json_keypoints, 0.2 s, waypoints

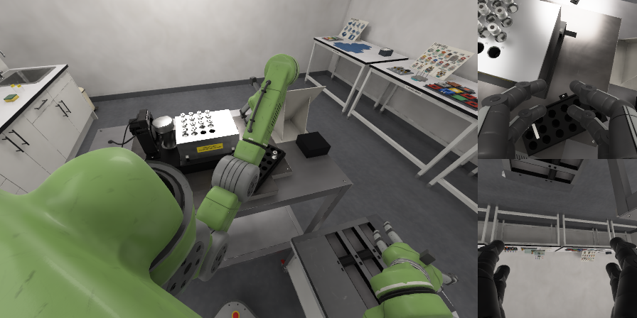R 500 -169 1178, 79 -22 -57, 28 96 0, 126, tips 18 -74 147, 18 74 147, -18 74 147, -18 -74 147. L 585 427 1274, 15 47 -87, 95 -32 -1, 28, tips 18 22 147, 18 -22 147, -18 -22 146, -18 22 146. Base. Head 42 46. Camera 93 55 1684, 52 46 -72, 67 -74 0
{"right": {"points": [405.4, -142.2, 1246.5, 479.6, -239.4, 1177.5, 519.9, -99.0, 1177.7], "thumb": [18.4, -73.9, 146.6], "index": [18.4, 73.8, 146.7], "middle": [-18.4, 73.7, 146.7], "ring": [-18.4, -73.8, 146.7]}, "left": {"points": [566.8, 370.6, 1377.8, 607.8, 419.7, 1273.5, 562.5, 435.0, 1273.9], "thumb": [18.4, 22.3, 146.6], "index": [18.4, -21.6, 146.5], "middle": [-18.4, -22.1, 146.2], "ring": [-18.4, 21.8, 146.4]}, "base": [0.0, 0.0, 0.000], "head": [0.732, 0.803]}

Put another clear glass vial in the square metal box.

{"right": {"points": [405.4, -141.9, 1245.7, 480.2, -239.9, 1178.3, 519.9, -99.3, 1176.5], "thumb": [18.4, -73.8, 146.7], "index": [18.4, 73.6, 146.7], "middle": [-18.4, 73.6, 146.7], "ring": [-18.4, -73.6, 146.7]}, "left": {"points": [594.1, 331.8, 1343.3, 641.6, 375.9, 1239.5, 598.1, 396.6, 1239.5], "thumb": [18.4, 21.9, 146.4], "index": [18.4, -21.5, 146.0], "middle": [-18.4, -21.6, 146.1], "ring": [-18.4, 21.3, 146.3]}, "base": [-0.3, -0.2, 0.001], "head": [0.727, 0.801]}
